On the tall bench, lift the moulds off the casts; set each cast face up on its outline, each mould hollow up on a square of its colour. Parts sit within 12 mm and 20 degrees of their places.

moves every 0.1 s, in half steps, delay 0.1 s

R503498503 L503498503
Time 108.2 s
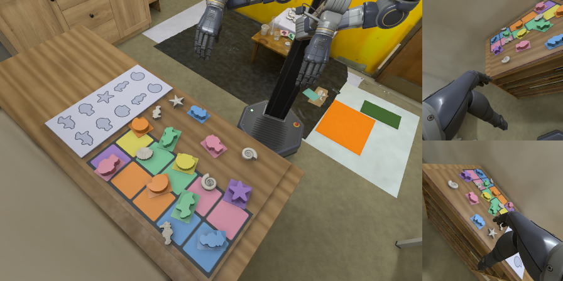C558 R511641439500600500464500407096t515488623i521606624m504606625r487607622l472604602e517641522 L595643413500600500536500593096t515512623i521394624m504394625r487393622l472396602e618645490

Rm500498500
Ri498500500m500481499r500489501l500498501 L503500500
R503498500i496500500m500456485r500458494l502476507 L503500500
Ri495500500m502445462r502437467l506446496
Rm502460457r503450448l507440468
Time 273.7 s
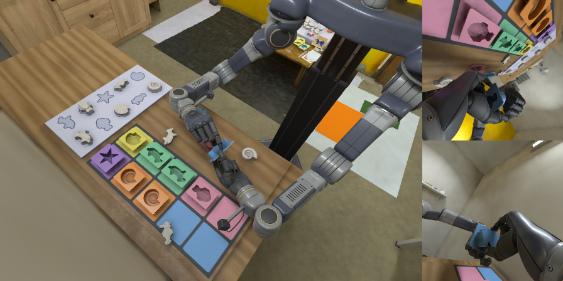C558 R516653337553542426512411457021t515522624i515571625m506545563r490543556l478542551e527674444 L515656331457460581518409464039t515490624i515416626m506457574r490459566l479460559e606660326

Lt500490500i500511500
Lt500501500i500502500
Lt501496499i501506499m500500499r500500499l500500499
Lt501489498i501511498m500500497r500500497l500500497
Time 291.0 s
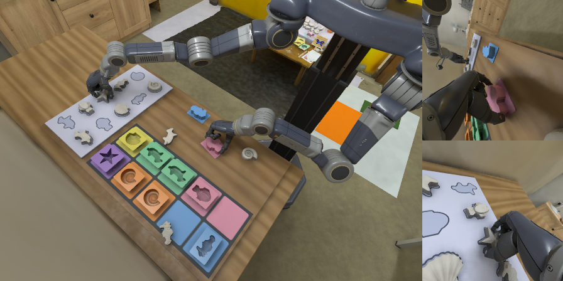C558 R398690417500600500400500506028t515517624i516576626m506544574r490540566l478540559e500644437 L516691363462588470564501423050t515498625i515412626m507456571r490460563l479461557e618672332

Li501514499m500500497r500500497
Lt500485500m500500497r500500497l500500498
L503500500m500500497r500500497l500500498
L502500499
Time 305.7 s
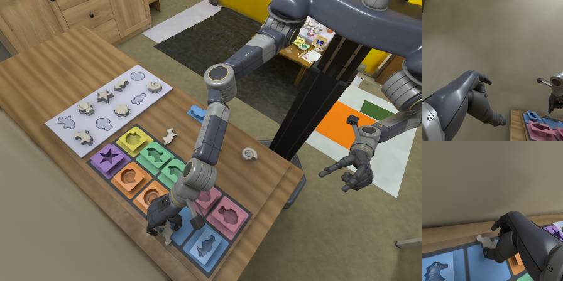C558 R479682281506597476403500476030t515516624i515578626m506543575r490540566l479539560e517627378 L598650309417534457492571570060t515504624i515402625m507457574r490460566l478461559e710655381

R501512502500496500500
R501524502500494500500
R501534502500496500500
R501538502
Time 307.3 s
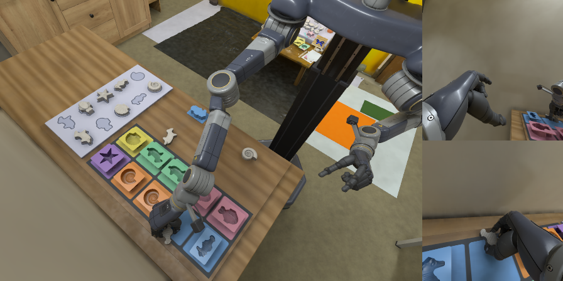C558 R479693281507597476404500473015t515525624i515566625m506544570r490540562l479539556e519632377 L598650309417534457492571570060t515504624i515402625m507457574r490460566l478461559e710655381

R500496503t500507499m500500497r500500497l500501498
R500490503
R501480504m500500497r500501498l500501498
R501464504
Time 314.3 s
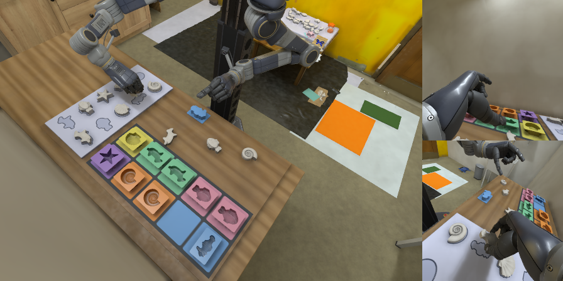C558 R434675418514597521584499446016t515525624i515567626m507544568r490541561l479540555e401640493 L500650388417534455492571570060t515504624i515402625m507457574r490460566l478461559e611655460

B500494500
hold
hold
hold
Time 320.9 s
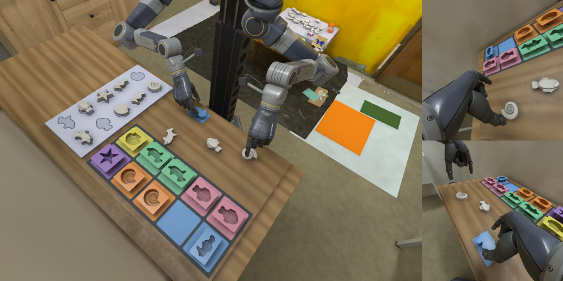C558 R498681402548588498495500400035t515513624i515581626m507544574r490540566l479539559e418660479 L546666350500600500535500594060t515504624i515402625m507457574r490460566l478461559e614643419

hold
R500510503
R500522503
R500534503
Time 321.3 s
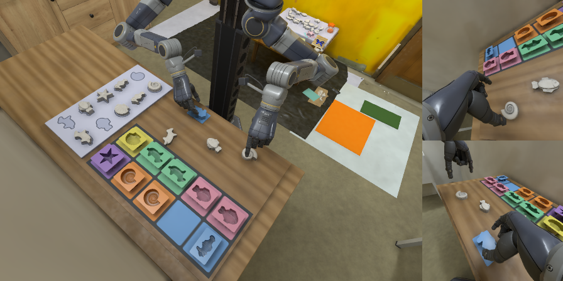C558 R498684401548588498495500400035t515513624i515581626m507544574r490540566l479539559e418661481 L546666350500600500535500594060t515504624i515402625m507457574r490460566l478461559e614643419

R501540504
R500532503
R500522503t500505500i500496500
R500512503t500513500i500488500
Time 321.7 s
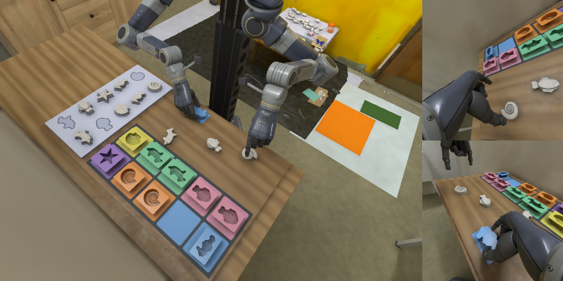C558 R498691402548588498495500400034t515513624i515580626m507544574r490540566l479539559e420664484 L546666350500600500535500594060t515504624i515402625m507457574r490460566l478461559e614643419

Ri500488500
Rt500507500
R500500503t500504499i500495499m500500499
Rt501509497i502489497m500500497r500500497l500500498
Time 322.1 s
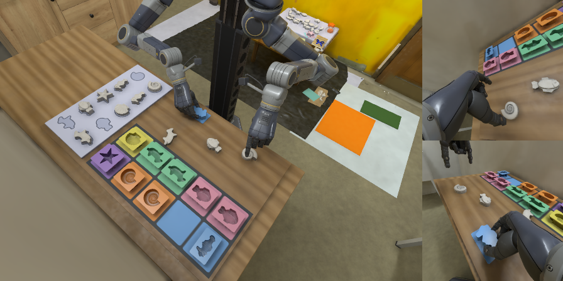C558 R498691402548588498495500400023t515521625i515572626m507544574r490540566l479539559e420665484 L546666350500600500535500594060t515504624i515402625m507457574r490460566l478461559e614643419

Rt501514496i502486496
Rt501514497m500500497r500500497l501500497
Rt501515497i501486497m500500497r500500497l501501497
R500496503m500500497 L497498505t500496500i500505500
R500490503m500500497r500500497l500500498 L482498506t500495500e486514486
R500480503m500500497r499500497l500500498 L465498510t500495500i500505500e469532471
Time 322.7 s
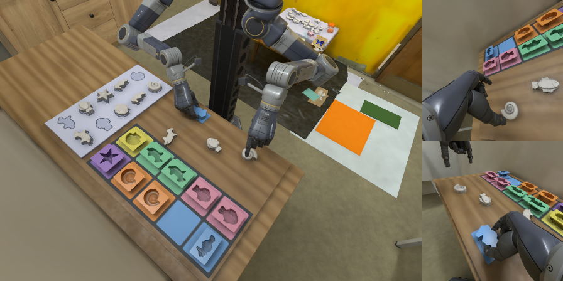C558 R498691402548588498495500400022t515521624i515571625m507544569r491540561l479540555e420664484 L545666350500600500535500594056t515502624i515405625m507457574r490460566l478461559e613645418

R498466501e489482483 L440498514e448548454
R498452501499500498500m500500497r500501498l500501498e487476480 L422498518t500492501i500508501m500500498r500500499l500500499e429558442
R493446498498502491500 L415498521t500497500i500503500m500499500r500499500l501500500e417554440
R484446492498504481500m500500497l500501498 L418498522t500501500i500499500r500500501e430528443
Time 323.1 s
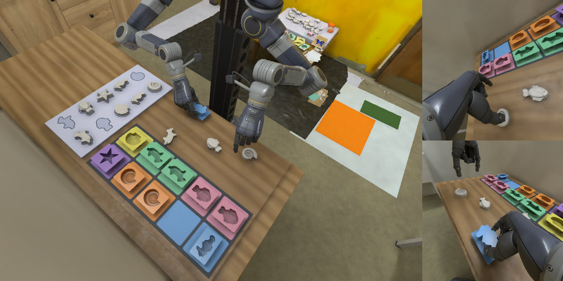C558 R498683401549587497494500400022t515521624i515571625m507544565r490541558l479540553e418661481 L531666353500600500535500594047t515496625i515411626m507457573r490460565l478461559e599656407

R475450484498504471500m500501498r499501499 L434498519m500500501r500500501l500500501e453504453
R470458478496506465500 L454498513500500500500t500502500
R464464470496508462500 L478498507
R458466467496508462500r500501499l500501500
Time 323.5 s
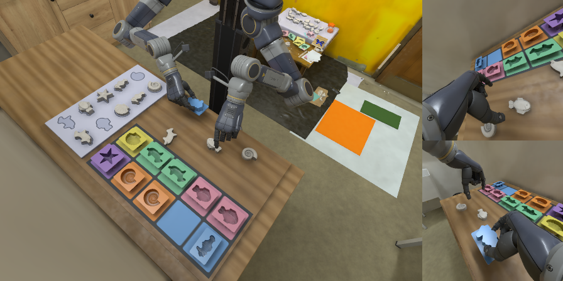C558 R493673397567574493490500400022t515521624i515571625m507545563r490542557l478541551e416662487 L519666356500600500535500594050t515498625i515409626m507456574r490460566l478461560e592656399

R457468465496508462500
R457470465496508462500 L500500503500500500500
R457470465496508462500
R457468465496508462500 L500498503
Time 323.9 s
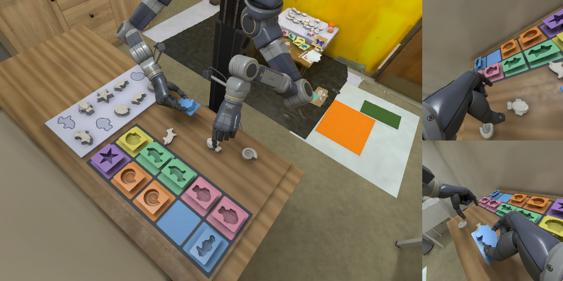C558 R484665388584553487484501401022t515521624i515571625m507545563r490542556l478542551e418666490 L518666356500600500535500594050t515498625i515409626m507457574r490460566l478461560e592656399

R457470465497506464500
R460470465497506464500
R461470467496508462500
R460470465496510462500
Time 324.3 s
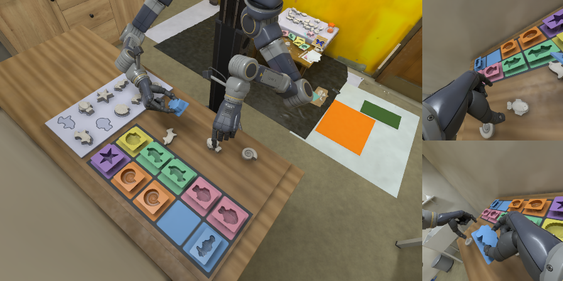C558 R475658380594527482480503402022t515521624i515571625m507545563r490542556l478542551e422669489 L518666356500600500535500594050t515498625i515409626m507457574r490460566l478461560e592656399

R460470465496508462500e516506482
R461470467496508462500
R463470466496508462500
R463470466497508464500
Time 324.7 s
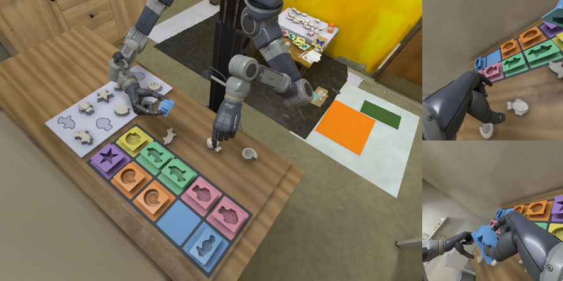C558 R466650371597499475475507403022t515521624i515571625m507545563r490542556l478542551e427670485 L518666356500600500535500594050t515498625i515409626m507457574r490460566l478461560e592656399

R463470466497508464500
R463470466496508462500
R468474469496508462500t499515497r500501500
R473476475496508465500
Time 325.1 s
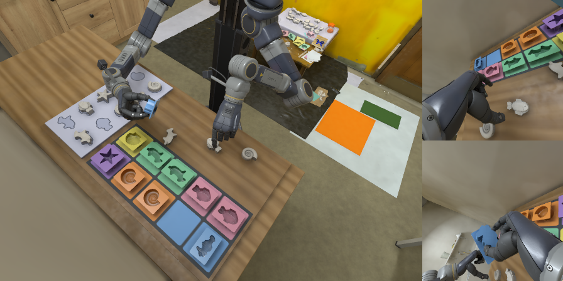C558 R458643363591472470473512405022t515521624i515571625m507545563r490542556l478542551e431670479 L518666356500600500535500594050t515498625i515409626m507457574r490460566l478461560e592656399

R481482482496506470500
R486488488499506476500
R492494496499504486500t502515497
hold
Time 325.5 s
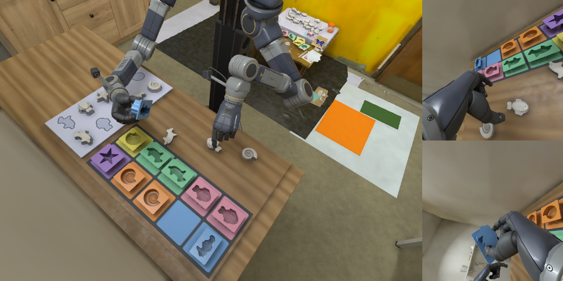C558 R454639358582454467471516406022t513521624i515571625m507545563r490543556l478542551e435672476 L518666356500600500535500594050t515498625i515409626m507457574r490460566l478461560e592656399

hold
hold
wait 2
L502498503
L505498503500498503500
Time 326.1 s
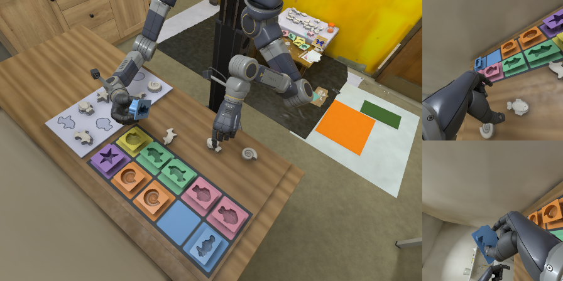C558 R454639358582453467471516406022t514521624i515571625m507545563r490543556l478542551e435672476 L519666356500600500535500594050t515498625i515409626m507457574r490460566l478461560e592656399

L511498504499496506500e514498512
L517498505501494507500e525494519
L522498505501492512500e529494528
L528496506501488514500e536496536
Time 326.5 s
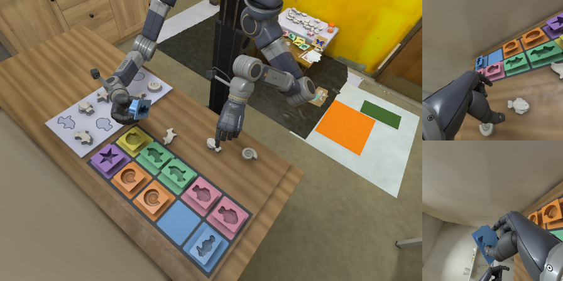C558 R454639358582453467471516406022t514521624i515571625m507545563r490543556l478542551e435671476 L522666356494600501531501595050t515498625i515409626m507457574r490460566l478461560e597656404

L530496509501486517500e539494543
L533496512500486520500e539492553
L534494517502484522500e541494562
L535492518503482523500e540494567
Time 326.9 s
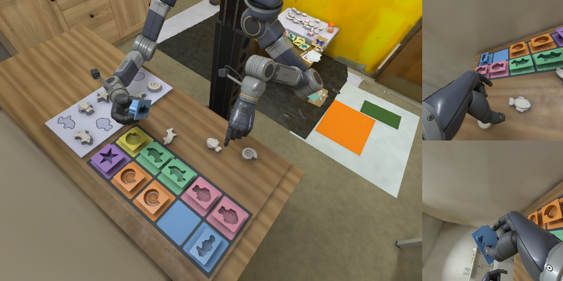C558 R454639358582453467471516406022t514521624i515571625m507545563r490543556l478542551e435672476 L528665358480598500520504598050t515498625i515409626m507457574r490460566l478461560e606654416

L535490521503480526500e537492576
Rt503515497 L533490525502480529500e533492584
L532486528504478530500e527492589
L529484528502478532500e518492590
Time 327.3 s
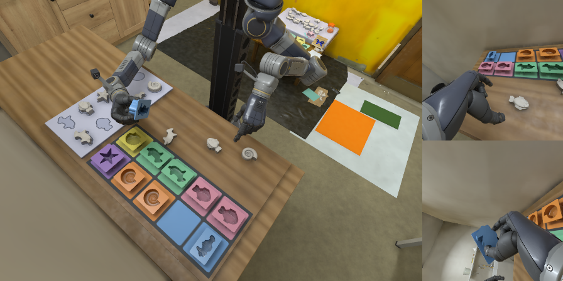C558 R454639358582453467471516406022t515521624i515571625m507545563r490543556l478542551e435672476 L535663363459591497503504600050t515498625i515409626m507457574r490460566l478461560e613653434

L525482529502478532500e512492590
L522480528502478532500e504492589
L518478526502478532500e497492587
L517476525502478532500e492492580
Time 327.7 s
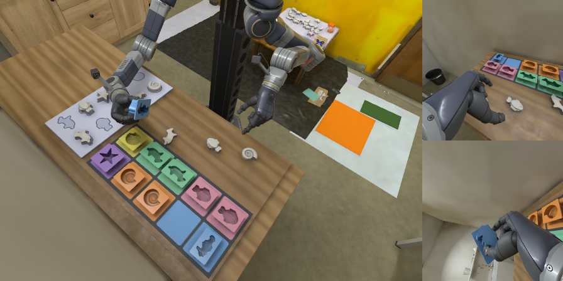C558 R454639359582453467471516406022t516521624i515571625m507545563r490543556l478542551e435671476 L539658368440579490485502599050t515498625i515409626m507457574r490460566l478461560e614651454

L516476523499480528500e487492574
L512476521500482526500e485494565
Rt500515497 L511478517499482524500e482494555
L508480514499486521500e483496546
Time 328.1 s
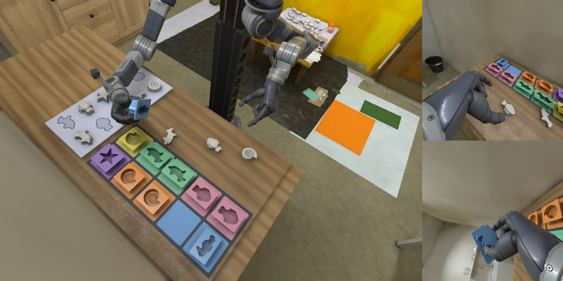C558 R454639359582453467471516406022t515521624i515571625m507545563r490543556l478542551e435672476 L541653372427565479471497596050t515498625i515409626m507457574r490460566l478461560e611650469

L506484511500490516500e486498534
L505488509499492511500e489498524
L505492506498494507500e492496516
Le497498505
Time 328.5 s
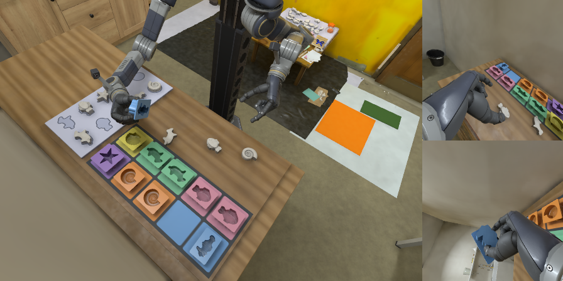C558 R454639359582453467471516406022t515521624i515571625m507545563r490543556l478542551e435672476 L543650373423558474465495593050t515498625i515409626m507457574r490460566l478461560e608649475

L500498503
hold
hold
R492500509499496498500 L484500505502502506500e490524490
R482500516498494497500 L463502508503504513500e484536482
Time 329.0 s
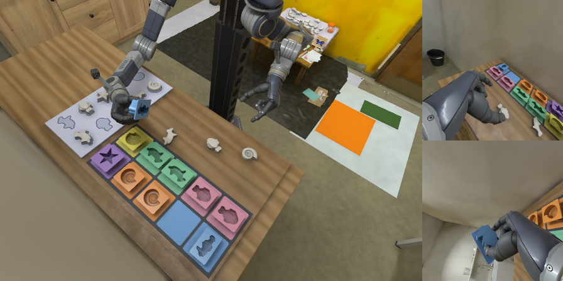C558 R454639359582453467472516405022t515521624i515571625m507545563r490543556l478542551e435671476 L542650373423558474465495593050t515498625i515409626m507457574r490460566l478461560e607651475

R470502524498490497500 L443504509504508518500
R461504528495486497500e480488500 L429506510505510522500
R453506534493482495500e475482497 L413508513505510529500
R447506539493480495500 L402510514508512532500
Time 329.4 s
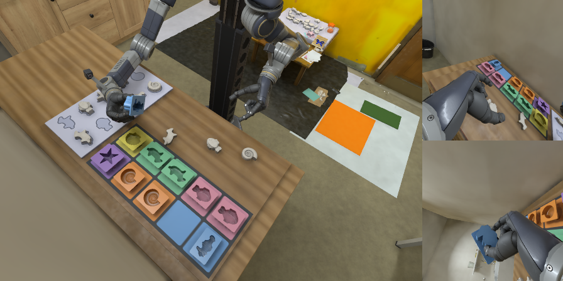C558 R447640364583450476480514403022t515521624i515571625m507545563r490543556l478542551e431669476 L528651374413546481472487595050t515498625i515409626m507457574r490460566l478461560e603660469

R444506542494480492500 L397510515508512532500
R447506539494480492500 L398512516508512532500
R453506537493482495500 L400512518508512532500
R459504532495484497500 L400512518509510531500e454538478
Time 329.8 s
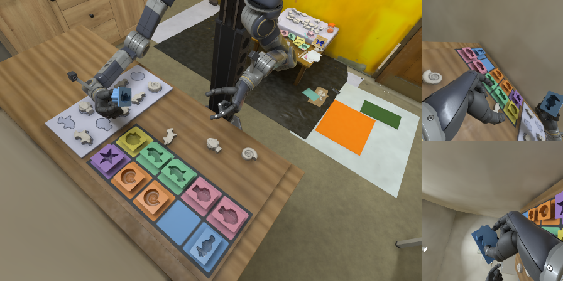C558 R435642372583445490495510401022t515521624i515571625m507545563r490543556l478542551e427665474 L505653378403523491485476596050t515498625i515409626m507457574r490460566l478461560e592672464

R469504525495488497500 L400512518509508531500e453536476
R481500518496492498500 L398512519509508531500e450534478
R492500509499496498500 L398512522511506530500e445532482
R498498504 L400510525511504530500e442530485
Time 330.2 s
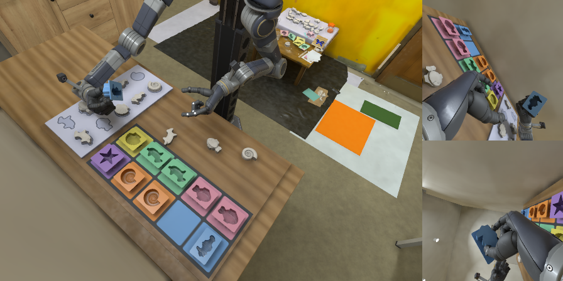C558 R428643377582443498503508400022t515521624i515571625m507545563r490543556l478542551e425661471 L482655382400500498498468595050t515498625i515409626m507457574r490460566l478461560e581679459

L400510528512500529500e440528489
L401508530514496524500e436524490
L410502531515492519500
L421498529514490514500
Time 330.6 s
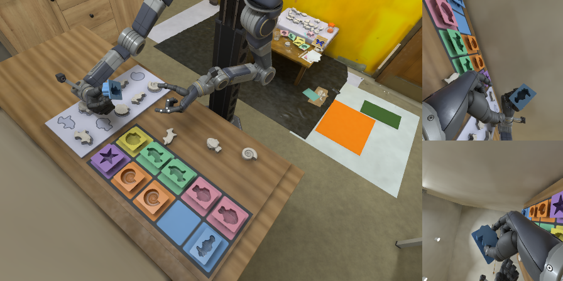C558 R428643377582442498503508400022t515521624i515571625m507545563r490543556l478542551e425661471 L460656387402481496505459591050t515498625i515409626m507457574r490460566l478461560e568684457

R502498503 L431486522516488510500
L438466506522486498500
L449452484524486489500
L465448469523496484500
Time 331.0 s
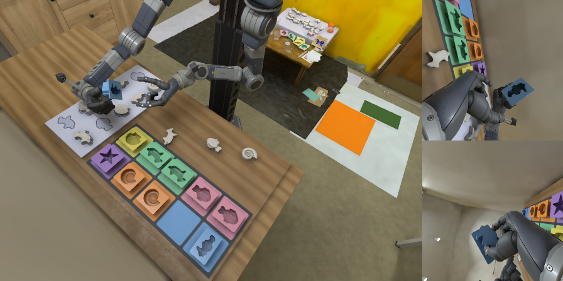C558 R428643378582442498503508400022t515521624i515571625m507545563r490543556l478542551e425661471 L446651389404479484497447585050t515498625i515409626m507457574r490460566l478461560e552687443

L480452462521504481500
L491460466516506485500
L496472475510504490500
R502498503 L500486487505502493500
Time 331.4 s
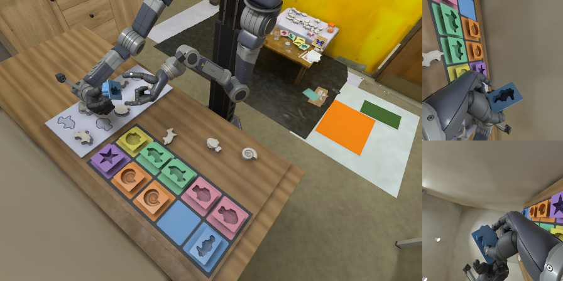C558 R428643377582442498503508400022t515521624i515571625m507545563r490543556l478542551e425661472 L441642381402492483492436577050t515498625i515409626m507457574r490460566l478461560e538685428

hold
hold
hold
hold
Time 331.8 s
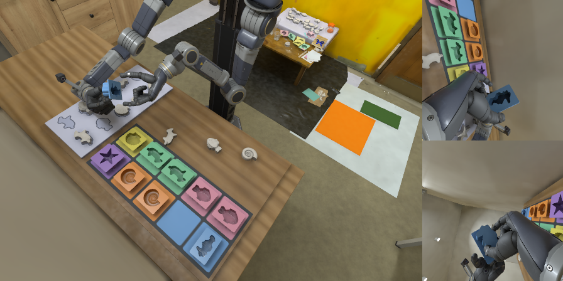C558 R428643377582442498503508400022t515521624i515571625m507545563r490543556l478542551e425661472 L441641380402494483491436576050t515498625i515409626m507457574r490460566l478461560e537684427

hold
R506498501
hold
hold
hold
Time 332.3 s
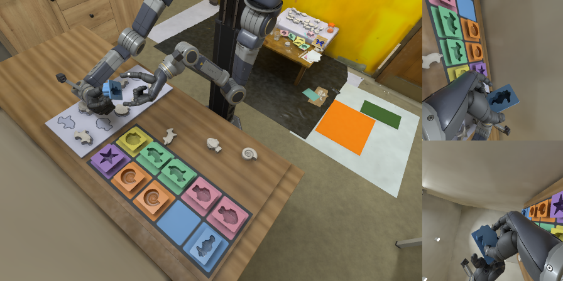C558 R429643377582442498503508400022t515521624i515571625m507545563r490543556l478542551e425661472 L441641380402494483491436576050t515498625i515409626m507457574r490460566l478461560e537684427

L493500501
L483500501
L473502501
L467502500
L473502501
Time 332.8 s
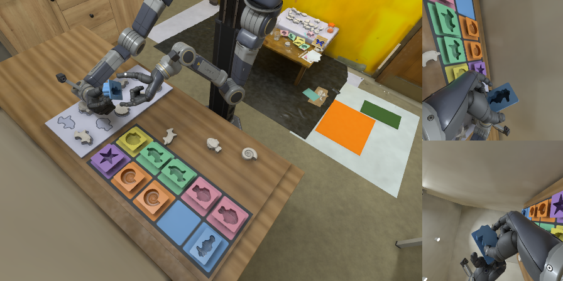C558 R429643377582442498503508400022t515521624i515571625m507545563r490543556l478542551e425661472 L436642380402494483491436576050t515498625i515409626m507457574r490460566l478461560e534683425

L484500502t500497500i500503500
L494500502t500490500i500511500
L498498501t500490500
Lt500490500i500510500
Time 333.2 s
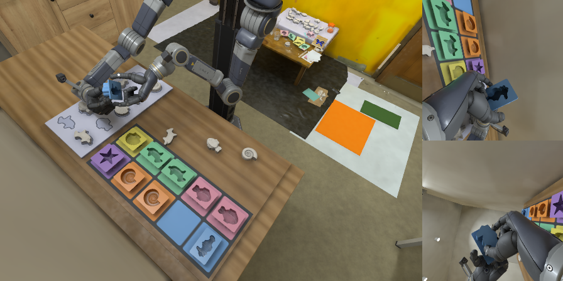C558 R429643377582442498503508400022t515521624i515571625m507545563r490543556l478542551e425661472 L433642380402494483491436576041t515492625i515416626m507457574r490460566l478461560e532683424

Lt500491500i500511500
Lt500491500i500511500
Lt500501499i500502499
Lt500495499i501506499m500500498r500500498l501500498
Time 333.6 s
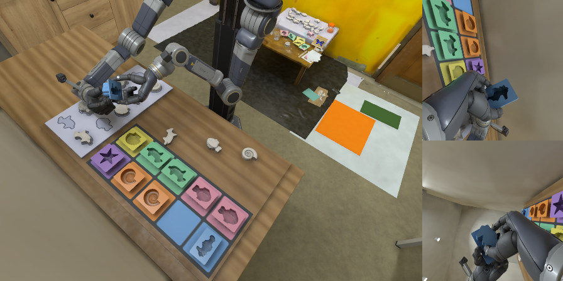C558 R429643377582442498504508400022t515521624i515571625m507545563r490543556l478542551e425661472 L432642379402494483491436576032t515486625i515423626m507457574r490460566l478461560e532683424

Lt501489498i502512498m500500497r500500497
Lt501487498m500500497r500500497l501500497
Lt501484498i501515497m500500497r500500497
Rt500507499i501493499 Li501516497m500500497r500500497l501500497
Rt501500500i500500501 Lm500500497r500500497
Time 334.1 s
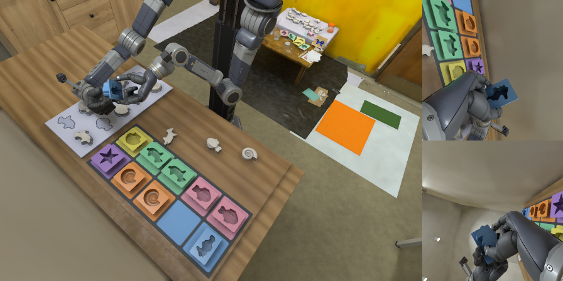C558 R429643377582442498504508400022t514521624i515571625m507545563r490543556l478542551e425661472 L432642379402494483491436576028t515484624i515425625m507456570r490460562l479461557e532682424

R500498503t500499500i500502500 Lt501486498m500500497r500500497l500500498
Rt500498500i500503500 Lm500500497r500500497l500500498
Rt500497500i500504500
Rt500494500i500507500m500499503r500499502l500499501 Lm500500497r500499498l500499498
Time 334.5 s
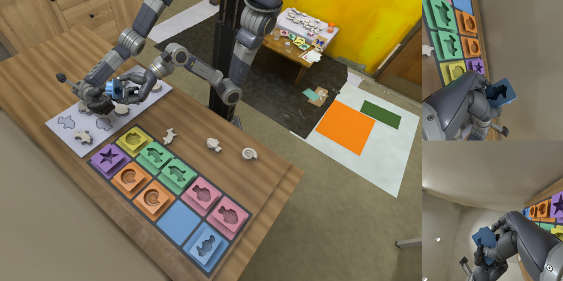C558 R428643377582442498503508400026t514518624i515574626m507545563r490543556l478542551e425661472 L432642379402494483491436576024t515480624i515427625m507456566r490460559l479461554e532683424

Rt500493500m500499507r500500504l501498505
Rt500496500m500498507r500499504l500499503
Rt500499500m499500506l501498503 Lt500490499m500499498r499499499l500499499
Rt501501500m499500505r500497504l501498503
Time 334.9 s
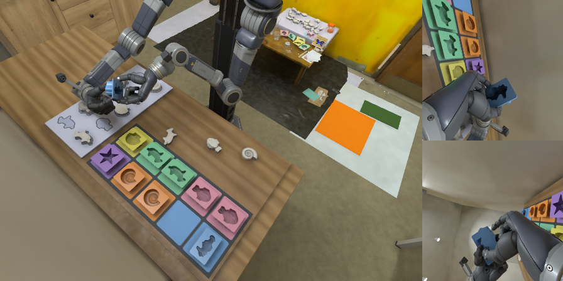C558 R428643377582442498503508400035t514512624i515580626m507543570r490542560l478540555e425661472 L433642379402494483491436576024t515480623i515427625m507456564r490459557l479460552e532683424

R497502502r500498504
R487510503m500500502r500499504l500500502 Lr500499499l500499499
R476518501l500500501
R466522502r500500502l500500501
